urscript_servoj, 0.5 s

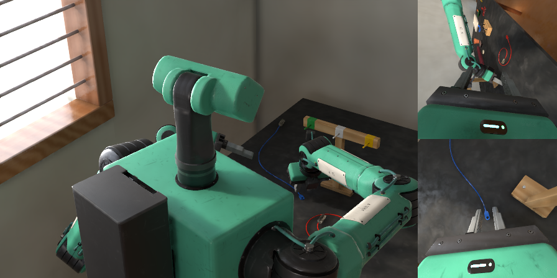R joints 80 -8 -101 62 -103 48 -162, 647 253 35, 26 42 -87, 85 -53 -1, 25. L joints -11 31 26 136 88 -72 56, 437 279 193, 57 -75 -34, -20 27 -94, 67. Torso joints 593. Camera -618 -833 1200, 55 65 -52, 75 -66 -4
servoj([1.3992, -0.1477, -1.7603, 1.0736, -1.7949, 0.8452, -2.8337]) # right
rq_move(196) # right
servoj([-0.1928, 0.5454, 0.4486, 2.3815, 1.5328, -1.2546, 0.9774]) # left
rq_move(100) # left
set_torso([0.593])

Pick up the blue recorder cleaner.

servoj([1.3931, -0.1444, -1.7594, 1.0697, -1.7960, 0.8285, -2.8538]) # right
servoj([-0.1993, 0.5281, 0.4467, 2.3830, 1.5294, -1.2407, 0.9715]) # left
